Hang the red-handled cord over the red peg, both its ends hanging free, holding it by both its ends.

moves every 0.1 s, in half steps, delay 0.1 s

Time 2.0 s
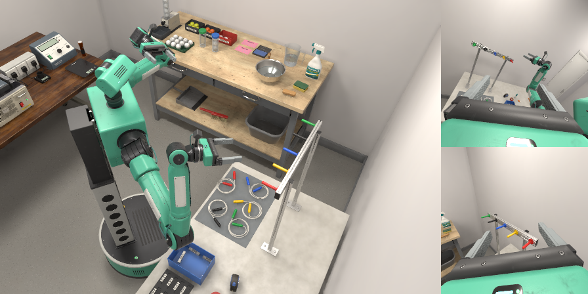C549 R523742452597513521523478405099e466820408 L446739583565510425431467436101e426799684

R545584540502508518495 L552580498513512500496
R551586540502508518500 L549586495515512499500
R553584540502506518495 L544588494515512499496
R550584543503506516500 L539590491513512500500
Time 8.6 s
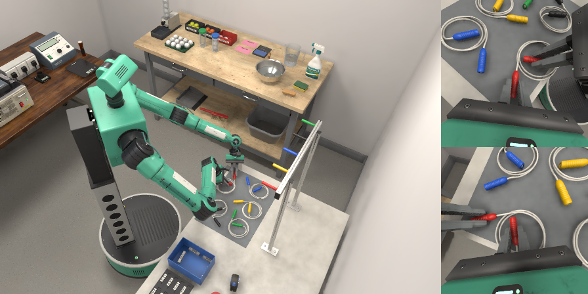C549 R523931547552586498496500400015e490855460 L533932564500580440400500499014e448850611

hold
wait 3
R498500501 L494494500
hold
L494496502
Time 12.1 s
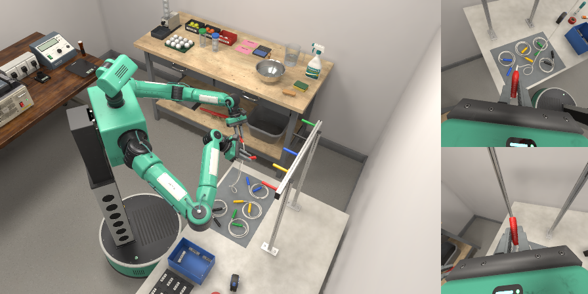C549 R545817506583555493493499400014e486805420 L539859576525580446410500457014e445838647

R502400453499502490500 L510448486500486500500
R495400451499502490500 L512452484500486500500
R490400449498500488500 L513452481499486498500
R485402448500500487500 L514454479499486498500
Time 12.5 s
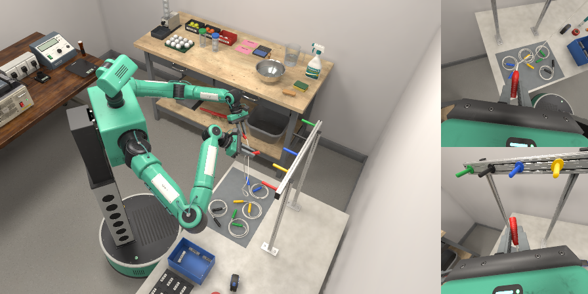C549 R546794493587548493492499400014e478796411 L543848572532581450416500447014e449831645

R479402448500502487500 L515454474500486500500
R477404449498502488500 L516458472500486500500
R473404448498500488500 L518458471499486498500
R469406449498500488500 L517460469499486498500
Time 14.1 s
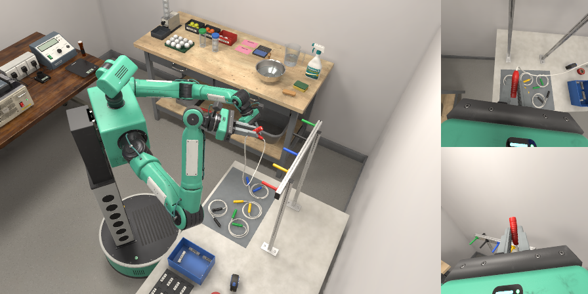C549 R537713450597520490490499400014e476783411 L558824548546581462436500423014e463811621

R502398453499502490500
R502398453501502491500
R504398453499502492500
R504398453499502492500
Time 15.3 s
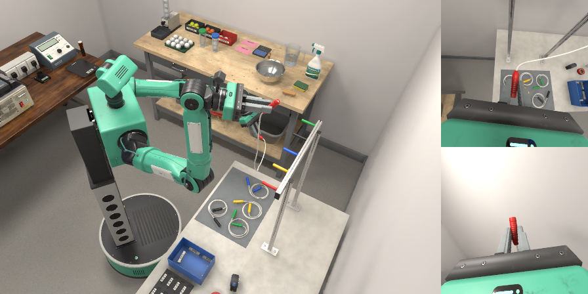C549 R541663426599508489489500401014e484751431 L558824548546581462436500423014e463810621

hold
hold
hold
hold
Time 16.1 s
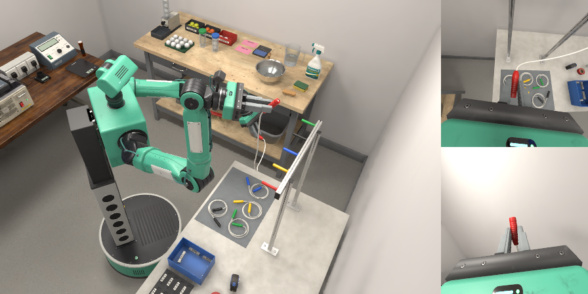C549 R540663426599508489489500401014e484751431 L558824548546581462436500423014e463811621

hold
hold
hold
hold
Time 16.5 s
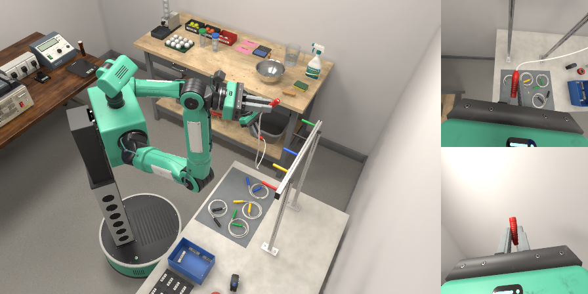C549 R540663426599508489489500401014e484751431 L558824548546581462436500423014e463811621

hold
hold
hold
hold
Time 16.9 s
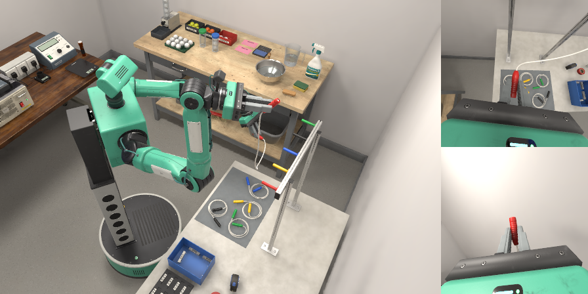C549 R540663426599508489489500401014e484751431 L558824548546581462436500423014e463811621

hold
R504498492 L501498497499498498500
R518500484 L508498493499498496500
R538502467 L516500484496498495500
R555504455 L524502477493498492500
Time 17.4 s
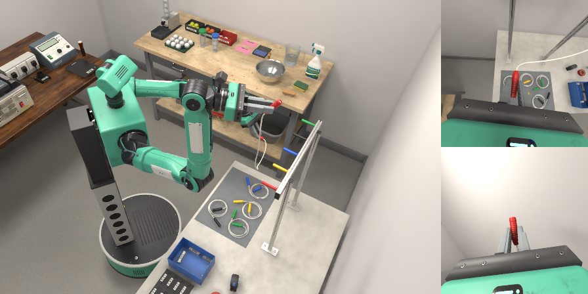C549 R542663425599508489489499401014e484751431 L559824547547580462437500422014e463811620

R563504448 L527502474492496490500
R567504447 L529502474492496490500
R565502447 L529500474492496490500
R563502448501500497500 L527500474492496490500
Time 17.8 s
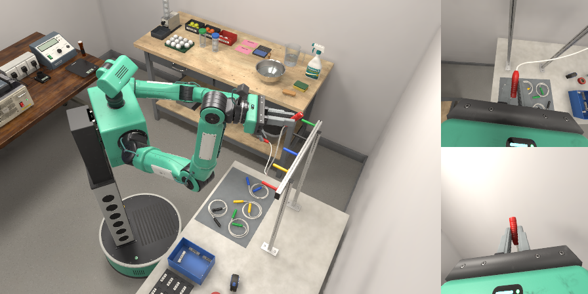C549 R559665412599508489489500401014e484749433 L567825541553574459439500421014e464811613

R561506447 L526500475492496490500
R551510444 L524500477493498492500
R521520443506502498500 L518500484496498493500
R489534440512502498500 L510498491496498495500
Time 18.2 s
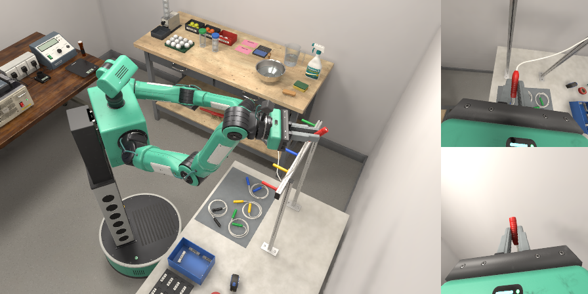C549 R571667401599508490490500401014e483744435 L573826536558569457441500420014e464810608

R458546436514502498500 L503498495
R440554433516502497500 L497498497499500498500
R432558434518500498500
R431560436520500498500 L495496504
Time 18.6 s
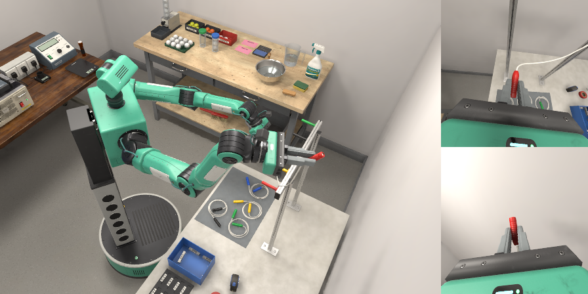C549 R563678385599507488487512402014e480759422 L575826534560567456441500419014e464811606

R432556438520500498500
R433558436518500498500
R434560437519500500500 L496498501
R436566439519502500500
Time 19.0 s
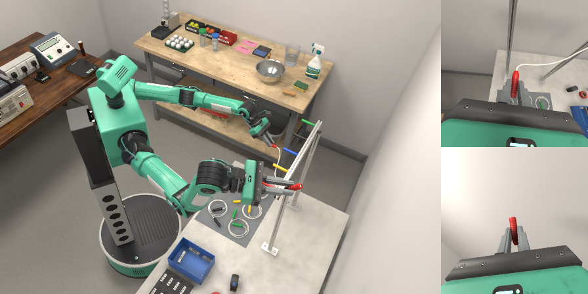C549 R550692371599507489487527404014e474772411 L574826535560567456441500419014e464810607

R440574446520502502500
R447582452521502506500
R453588458522502510500
R454594462525502511500
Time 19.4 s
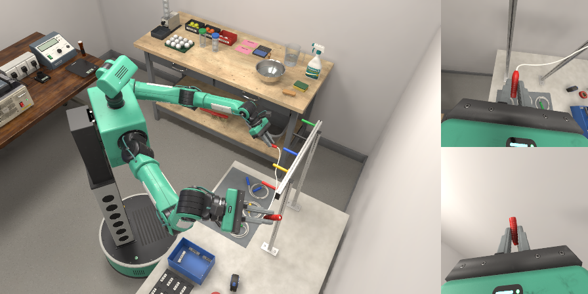C549 R540706360599511488485539409014e465783404 L575826534560567456441500419014e464810607

R455596466525502511500
R455596466523502512500
R457598465522502510500 L494498500
R460600469523504512500e421544484 L494500500
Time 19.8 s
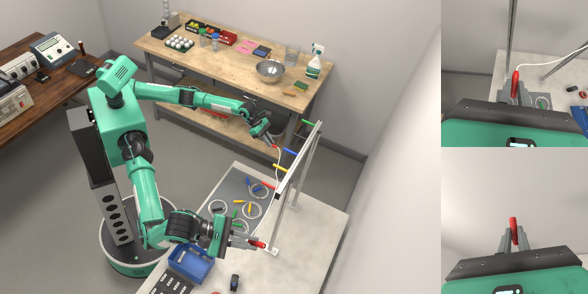C549 R529730351597522488478554419014e438798393 L574826535560567456441500419014e464811607

R467602481521504514500e436544491 L492508494497502499500e496514489
R476606497521504514500e437546495 L487516487497502497500
R485608511520506517500e438540497 L481526479496504495500
R488608523518506517500e446540501 L475530474494506496500
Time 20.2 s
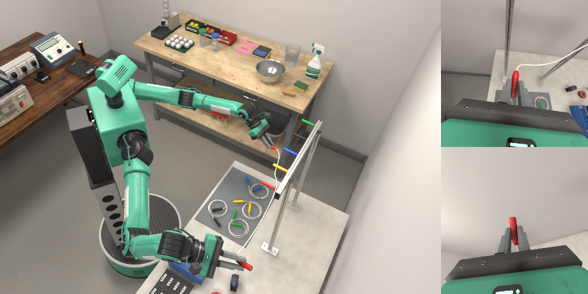C549 R524753348594532489470564430014e423808391 L573829532561565455440500420014e463816607

R490608528516506518500 L473532475494506494500
R492610528518506517500 L474534473494506494500
R492610528519506519500e456526506 L474532473494506494500
R490608528519506519500e465528507 L474532473494506496500
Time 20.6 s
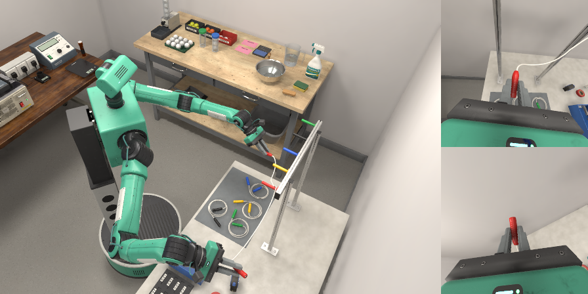C549 R523774353589544489459568439014e414814392 L568836527561561450437499422014e461822608

R491608530518506517500e467528509 L474534473494506496500
R493606530518506517500e471526509 L474534471494506494500
R497606535518506515500e473520509 L474532471494506494500
R503604541518508515500e477518507 L474532473494506494500
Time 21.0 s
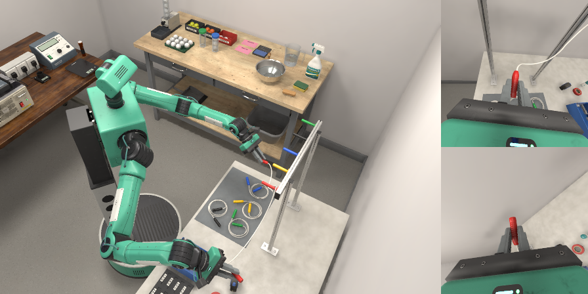C549 R522798359582557492447569451014e406820394 L563843520561557445434498425014e459830608

R509596548514510512500e485518507 L474532473494506494500
R515592552514510510500e489514506 L474534473494506496500
R518590555514510510500e494516506 L474532473494506496500
R518592557514510510500e499514504 L474532471494506494500
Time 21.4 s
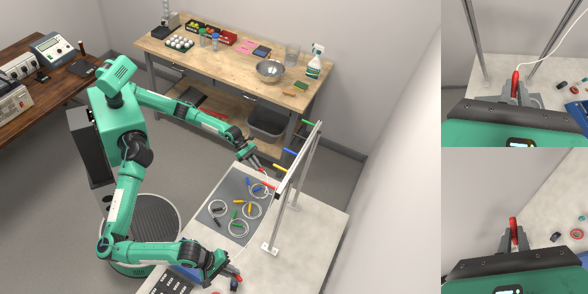C549 R524820368576565493438569463014e401824396 L559851514561552440431498428014e456838607

R518592557513510508500e503512503 L474532471494506494500
R518592557513510508500e507510502 L474532473494506494500
R518590557514510510500e513510502 L474532473494506494500
R518592557514512510500e520512502 L474534473494506494500
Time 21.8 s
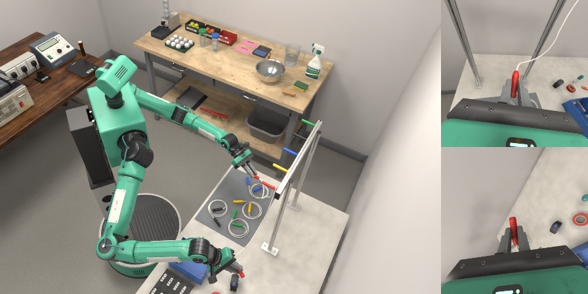C549 R529843382570571494430567476014e402827397 L553859507560546434427498432014e451846604

R518590557513512508500e521510501 L474532473494506496500
R519590559513510508500e525510500 L472532473494506496500
R520586561513510508500e534510500 L474532473494506494500
R522582562513512508500e538512500 L474534471494506494500e492512490
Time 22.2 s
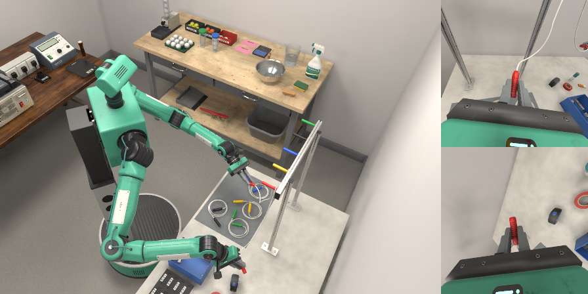C549 R534864394564577496424564489014e407830397 L548867501559541430424498435014e447852602

R530572568514512504500e545514502 L474532471494506496500e499500496
R537564574513512502500e552514504 L472532473494506496500e499500496
R539558580513514500500e557518507 L472532473494506494500e501498496
R539550580513514500500e557520509 L475532474494506494500e505492496
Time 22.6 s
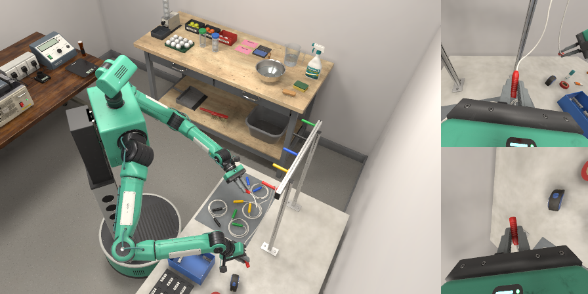C549 R542880409561579498421561503014e417833398 L543875494557535426421499438014e447853602

R524530553508508499500 L482518485e507490496
R511512526504502499500 L489506493
R502504512504502499500 L491500497
R501502510 L491500497
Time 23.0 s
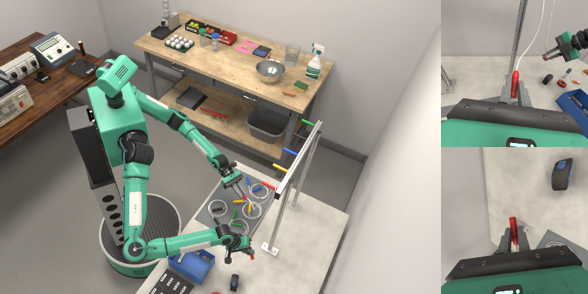C549 R547886418562579498422561510014e422835399 L540879491556532424420499440014e447852601

R501504510 L493500498497502499500
R504504511 L495502497
R503504510502502499500 L496504499
R503498501502504499500e513484494 L493500498
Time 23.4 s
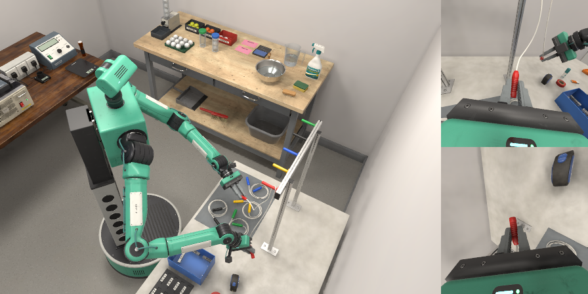C549 R548888421562579499422561512014e424836400 L540880490556531423419499441014e447852601

R498490482497506499500e520424470 L492500496
R500488481495506497500e539370458 L492500496499500498500
R505500509500502500500e565354468 L492500496e506492498
R507516540507498502500e580380489 L494502500e508488499
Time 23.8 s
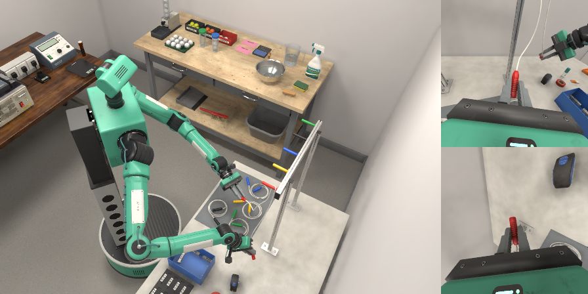C549 R549887418563578495423563514014e431814393 L539881489556531423419499441014e447852601

R505518541e561432501 L496502499500502500500e506488498
R501510523503500501500e533474504 L494502500e505492496
R499504511e520490504 L491498497499502498500e505492496
R504504511502502499500e527486506 L490500495e505492496
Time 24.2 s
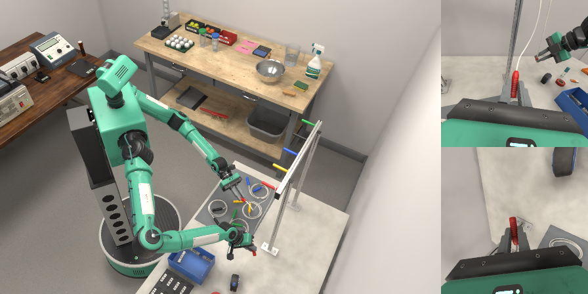C549 R550891425561579498422561516014e439805393 L539882489555530423419499442014e448851601

R509510520504504499500e541478510 L490506495497500499500e509488495
R510512524e545476511 L492508494497500499500
R505506515503502501500 L493504498
hold
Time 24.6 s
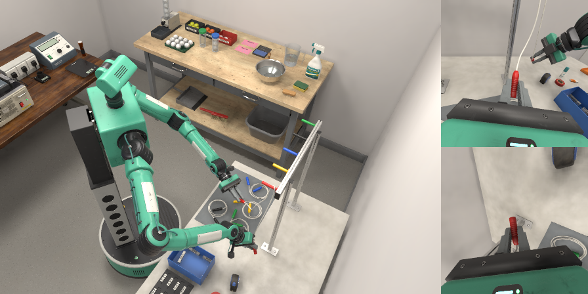C549 R552893428562579499423561519014e445802395 L538883488555529422419499442014e448850601

hold
hold
hold
hold
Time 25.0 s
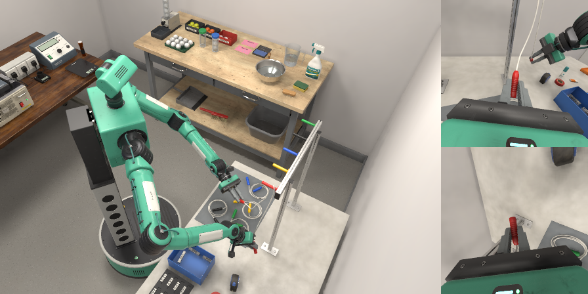C549 R552893429561579499423560520014e446802395 L537883487555529422419499442014e448850601

R501498502
hold
hold
hold
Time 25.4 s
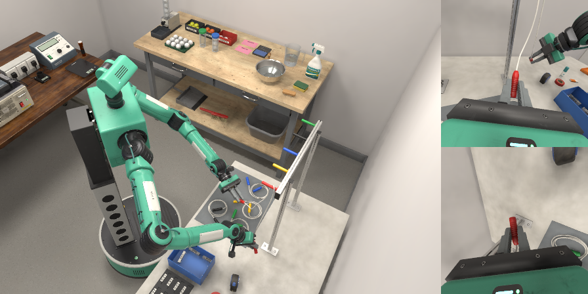C549 R553894429561579499423560520014e446802395 L537883487555529422419499442014e448850601

hold
hold
hold
L496496501500500500510
L496496501500500500507
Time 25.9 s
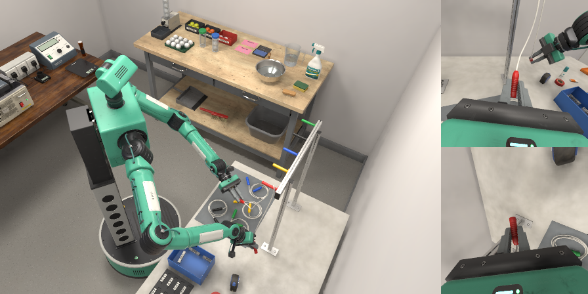C549 R553894429561579499423560520014e446802395 L537883487555529422419499442014e448850601

hold
hold
L494496500500500500521
L491494505
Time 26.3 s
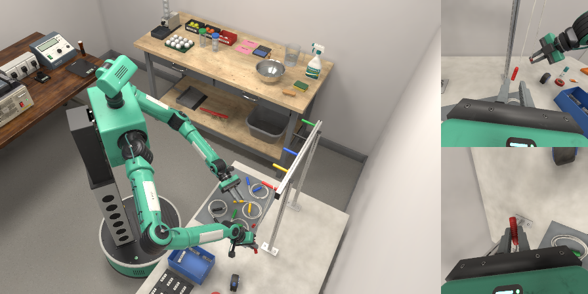C549 R553893429561579499423560520014e446802395 L538883488555529422419499442025e448850601

L487492511499500498514
L480490523
L473484534
L467478548
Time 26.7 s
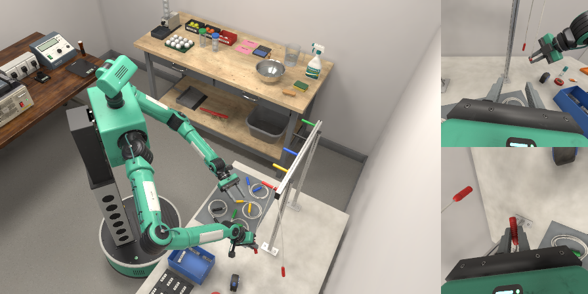C549 R553894429561579499423560520014e446802395 L536882490555529422418500442050e446854603

L464470558
L465466568
R498496501499500498512 L467462574e482504575
L472460574
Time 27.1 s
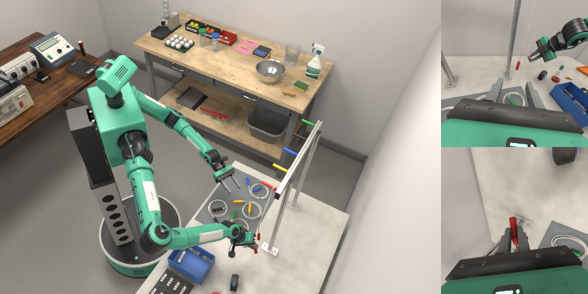C549 R553893429561579499423560520014e446802395 L528876504556529422419500442050e438861620

R496496501500500500525 L477462571
R488494502 L482470556
R477490501500500500503e488496495 L487478538
R465486501e470500491 L492486520
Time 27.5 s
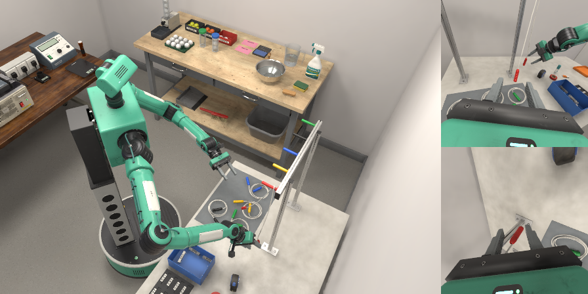C549 R552893429562579499423560520050e444801394 L524869517555529422419499442050e435861632

R451482499 L494492508
R439476499
R427470494
R419464490
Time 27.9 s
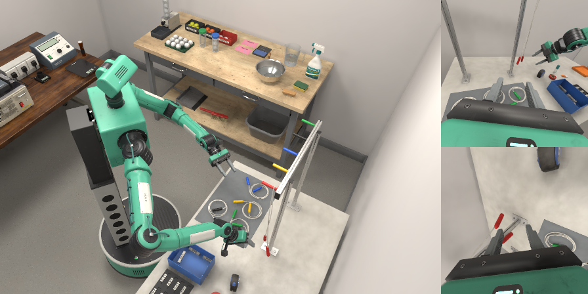C549 R541889428562579499423560519050e429804391 L524868519555529422418499442050e435860633

R418462487
R423462483
R433466482
R450474487
